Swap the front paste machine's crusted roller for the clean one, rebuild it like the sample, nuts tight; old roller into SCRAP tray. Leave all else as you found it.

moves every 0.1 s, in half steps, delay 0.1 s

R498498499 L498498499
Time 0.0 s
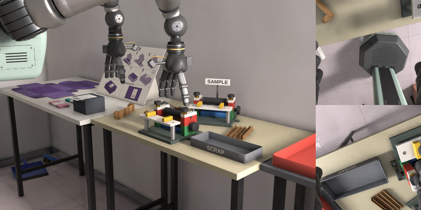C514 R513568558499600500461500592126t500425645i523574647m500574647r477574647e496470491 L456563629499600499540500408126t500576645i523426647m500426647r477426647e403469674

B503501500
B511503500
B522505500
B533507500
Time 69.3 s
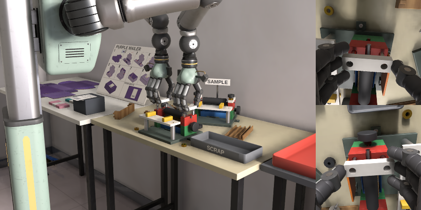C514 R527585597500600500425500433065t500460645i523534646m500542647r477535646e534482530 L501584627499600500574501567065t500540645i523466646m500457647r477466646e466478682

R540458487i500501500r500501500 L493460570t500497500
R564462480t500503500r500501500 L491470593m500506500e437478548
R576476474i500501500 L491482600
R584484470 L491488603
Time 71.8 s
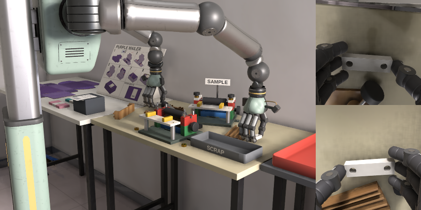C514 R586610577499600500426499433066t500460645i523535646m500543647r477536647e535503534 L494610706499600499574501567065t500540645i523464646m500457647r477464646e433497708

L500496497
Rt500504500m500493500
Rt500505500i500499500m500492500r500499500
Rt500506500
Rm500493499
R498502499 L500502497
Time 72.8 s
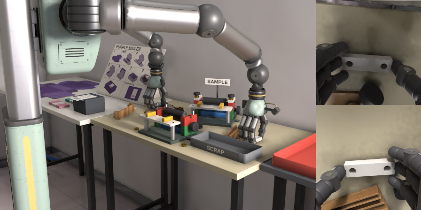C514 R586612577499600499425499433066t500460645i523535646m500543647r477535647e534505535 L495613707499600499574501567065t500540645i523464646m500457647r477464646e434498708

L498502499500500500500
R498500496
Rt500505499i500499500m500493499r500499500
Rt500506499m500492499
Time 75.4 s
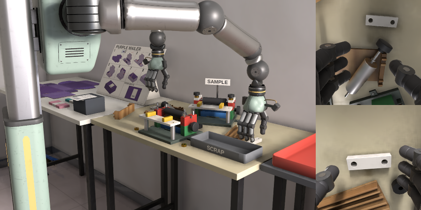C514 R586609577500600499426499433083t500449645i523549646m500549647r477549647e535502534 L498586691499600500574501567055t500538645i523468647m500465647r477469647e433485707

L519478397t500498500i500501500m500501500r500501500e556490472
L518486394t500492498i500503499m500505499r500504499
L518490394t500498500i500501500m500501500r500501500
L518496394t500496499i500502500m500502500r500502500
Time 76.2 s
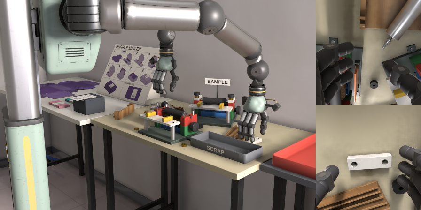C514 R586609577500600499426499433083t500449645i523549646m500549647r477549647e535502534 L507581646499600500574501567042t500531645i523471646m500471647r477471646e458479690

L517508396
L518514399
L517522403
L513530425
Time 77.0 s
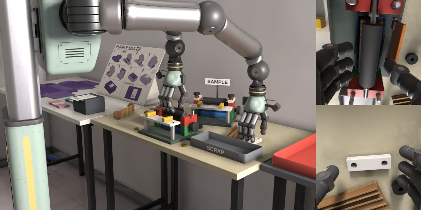C514 R586609577500600499426499433083t500449645i523549646m500549647r477549647e535502534 L514592612499600500574501567042t500531645i523471646m500471647r477471646e479488667

L497512500
hold
hold
hold
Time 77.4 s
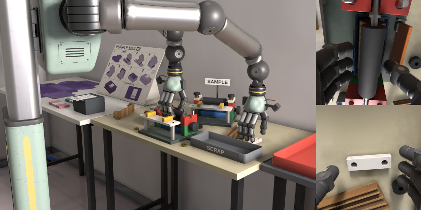C514 R586609577500600499426499433083t500449645i523549646m500549647r477549647e535502534 L514596612499600500574501567042t500531645i523471646m500471647r477471646e479489666

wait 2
L498498503
hold
L496500502
hold
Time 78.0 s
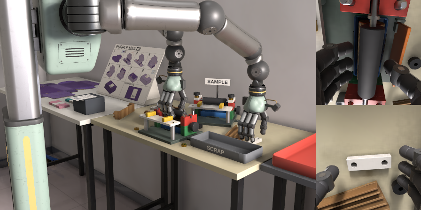C514 R586609577500600499426499433083t500449645i523549646m500549647r477549647e535502534 L514596612499600500574501567042t500531645i523471646m500471647r477471646e479489666

hold
Lt500497499i500501500m500502500r500501500
Lt500494499i500505500m500505500r500505500
Lt500490499i500508500m500508500r500508500
Lt500493500i500511500m500510500r500511500
Li500504500m500505500r500504500
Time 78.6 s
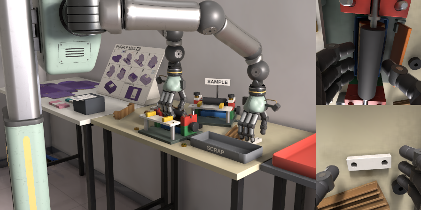C514 R586609577500600499426499433083t500449645i523549646m500549647r477549647e535502534 L514596612499600500574501567034t500527645i523475646m500475647r477474646e479489667

Lt500496500i500504500m500505500r500504500
Lt500494498m500502499
Lt500482493i500509497m500509497r500509497
Lt500471486i500514495m500515494r500514495
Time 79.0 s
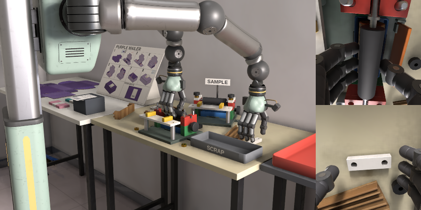C514 R586609577500600499426499433083t500449645i523549646m500549647r477549647e535502534 L514596612499600500574501567025t500523645i523480647m500480647r477480647e479489667

Li500515494r500515494
Lm500516494
L499494502t500474488i500515495r500515495
L497480500
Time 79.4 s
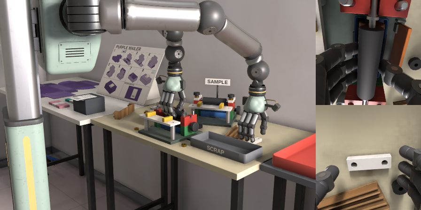C514 R586609577500600499426499433083t500449645i523549646m500549647r477549647e535502534 L514596612499600500574501567022t500520644i523480646m500480646r477480646e479489667

L496460502500502500500
L488438509500506500500
L476422519500508500500t500475488m500515495
L454426538500512500500
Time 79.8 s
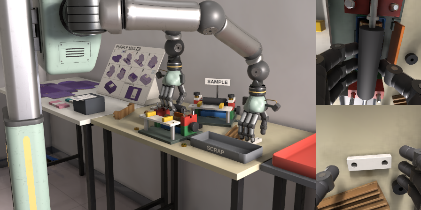C514 R586609577500600499426499433083t500449645i523549646m500549647r477549647e535502534 L513588613499600500576501565022t500520644i523480646m500480646r477480646e477485668

L434440556502514501500
L421462566502516501500
L415480571500518500500e429480572
L415500571500518500500e426490570
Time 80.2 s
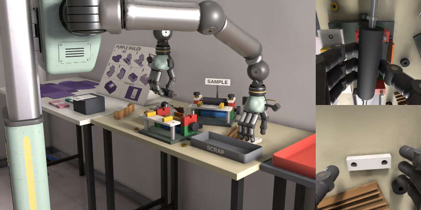C514 R586609577500600499426499433083t500449645i523549646m500549647r477549647e535502534 L500576624499600500582501557022t500520644i523480646m500480646r477480646e466476681

L415514571500518500500
L421536566502518501500
L433560557500518503500
L449582542499516502500
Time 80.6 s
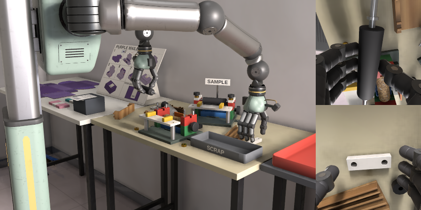C514 R586609577500600499426499433083t500449645i523549646m500549647r477549647e535502534 L482579639500600500589500546022t500520644i523480646m500480646r477480646e450477696

L467592528500514500500
L482586514503510500500e505556506
L492574504501508498500e515542496
L496554499500504500500e514532495
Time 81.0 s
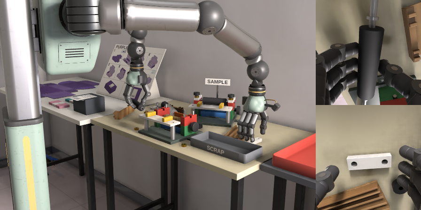C514 R586609577500600499426499433083t500449645i523549646m500549647r477549647e535502534 L474598646499600500593501536022t500520644i523480646m500480646r477480646e445490702

L497540498
L497522498
hold
hold
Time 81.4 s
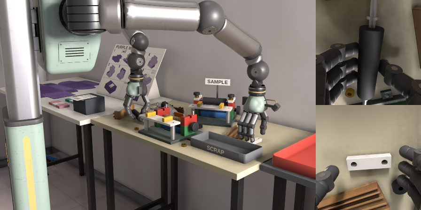C514 R586609577500600499426499433083t500449645i523549646m500549647r477549647e535502534 L474608646499600500594501534022t500520644i523480646m500480646r477480646e448496701

hold
hold
hold
L500498497
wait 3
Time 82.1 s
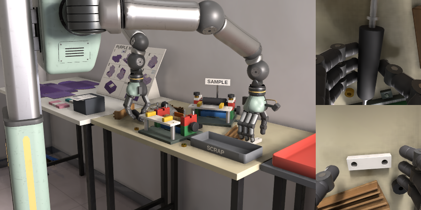C514 R586609577500600499426499433083t500449645i523549646m500549647r477549647e535502534 L474608646499600500594501534022t500520644i523480646m500480646r477480646e448496701

L500510500
L500522500
L498522499
L498516499
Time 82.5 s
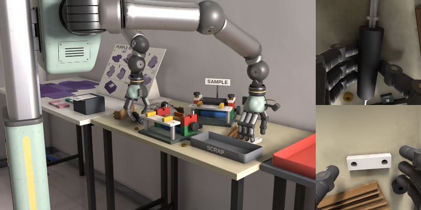C514 R586609577500600499426499433083t500449645i523549646m500549647r477549647e535502534 L474611646498600500594501534022t500520644i523480646m500480646r477480646e448498700

L498508499
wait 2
Lt500481492i500512496m500512496r500511496
Lt500493498i500504499m500504499r500504499
Lt500501500i500499500m500499500r500499500
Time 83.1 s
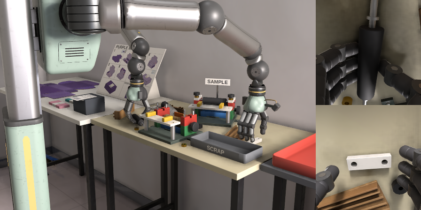C514 R586609577500600499426499433083t500449645i523549646m500549647r477549647e535502534 L474613646499600500594501534022t500520644i523480646m500480646r477480646e449499700

hold
Li500499500m500499500r500499500
L500496500t500500499i500499500m500499500r500499500
L500484500t500502500i500497500m500497500r500497500
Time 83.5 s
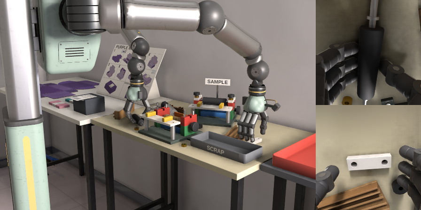C514 R586609577500600499426499433083t500449645i523549646m500549647r477549647e535502534 L474613646499600500594501534027t500523644i523478647m500478647r477478646e448499700

L498470499t500507500i500493500m500492500r500493500
L497460498t500508501m500493500
L498460499t500506501m500495500
L498472499
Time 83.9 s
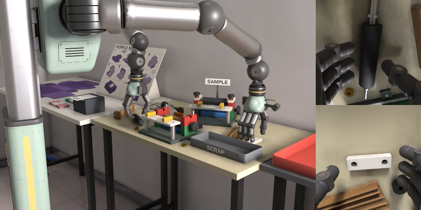C514 R586609577500600499426499433083t500449645i523549646m500549647r477549647e535502534 L474606646499600500594501534039t500528644i523473647m500472647r477472646e447496701

L498490499
hold
hold
R497476498500506500500t500502500i500498500m500499500r500498500 L498484499500494500500t500498500i500502500m500502500r500502500
R496452499500512500500t500505500i500494500m500495500r500495500 L498466499500484500500t500499500i500501500m500501500r500501500
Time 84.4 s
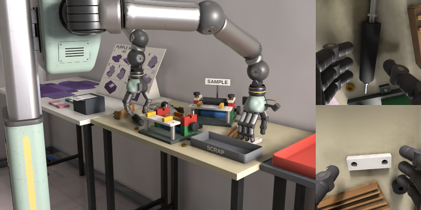C514 R586609577500600499426499433083t500449645i523549646m500549647r477549647e535502534 L474604646499600500594501534041t500530645i523471647m500471647r477471646e447494701

R494426498500520500500t500509500i500491500m500492500r500491500 L498446499500474500500t500492498i500504499m500504499r500504499e492464501
R490408500500528500500t500511500i500489500m500489500r500489500 L500430497500464500500t500499500i500501500m500502500r500501500e487454500
R486398502500534500500i500488500m500489500r500488500 L501422496501454498500t500496499i500502500m500502500r500502500e484454501
R480396503500540500500t500507500i500488500m500488500r500488500 L502416494500446500500t500490497i500506499m500506499r500505499e484454498
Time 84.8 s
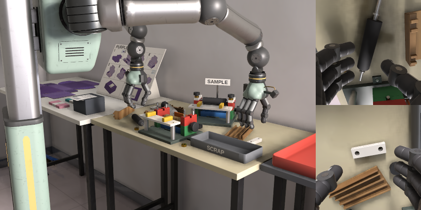C514 R586594577500600499417499445069t500456645i523541646m500542647r477541647e535494530 L475593646499600500586501551035t500526644i523474646m500474646r477474646e444487702

R472398507500542500500t500507500i500488500m500488500r500488500e493440485 L509414492500440500500t500500501i500501500m500501500r500500501
R459408512502544501500t500509500i500495500m500489500r500495500e490432490 L513418490500438500500t500502501r500500501e493440485
R441426519502546501500t500511500i500495500m500495500r500495500e487436488 L519430484500440500500r500499501e505436476
R423450523500546500500t500501500i500499500m500499500r500499500e488452489 L525446476502446501500e520456473
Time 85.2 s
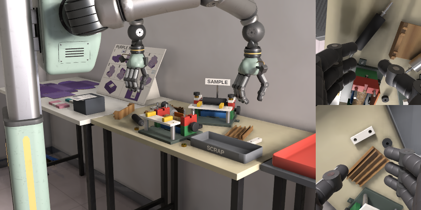C514 R580572579500600499404500474048t500464645i523529646m500529647r477529647e534480525 L477575644500600500556500583030t500523644i523476646m500476646r477475647e441475701

R410474528500546500500t500509498i500493499m500495499r500493499e489462492 L542468467502444501500e541476468
R403492530499548502500t500502500i500499500m500498500r500499500e492476497 L554488458500442500500e556494462
R403500530500550503500t500504499i500499500r500498500e497492500 L559498454500440500500t500501500e561504461
R400500531502550501500t500513497i500495499m500493499r500494499e495488506 L562502454500438500500e561506458
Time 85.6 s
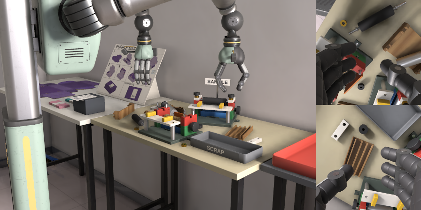C514 R561566585500600499400500508036t500471645i523525646m500525647r477525646e532471522 L486568638499600500516500599033t500526645i523475646m500475646r477475647e449468694

R399502532502548501500t500501500i500500501m500501500r500500501e497490515 L554512458498444499500e553512459
R400506531500546500500t500500501m500501500r500501500 L541524465498450499500
R410530528500544500500 L528546476501450498500
R425556524500542503500i500501500 L522566484501448498500
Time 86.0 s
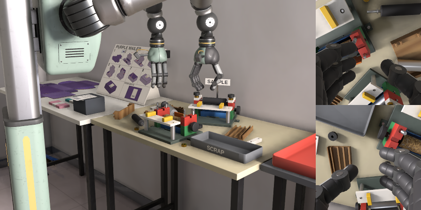C514 R540567592500600499410501543031t500476644i523524647m500524646r477524647e531469524 L498571629498600500474500596034t500527645i523475646m500475646r477475647e461471685

R447578518500538503500t500499500 L514576491498450499500
R467590511500534500500 L506576495498456499500
R482586504500528500500e510558520 L500564497501468498500
R492572501502522501500e505546516 L497550498501480498500
